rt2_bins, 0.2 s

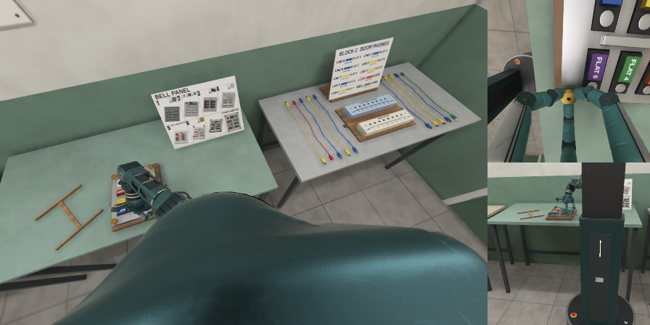R 396 308 911, 0 -2 -100, 91 -41 0, 17, tips 0 -17 151, 15 8 151, -14 8 151. Base. Head -17 62. Camera 92 -19 1707, 45 -14 -88, -30 -96 0

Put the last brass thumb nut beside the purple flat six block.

0 128 128 128 129 126 42 224 128 128 128 128 128 128 128 128 128 128 128 128 128 128
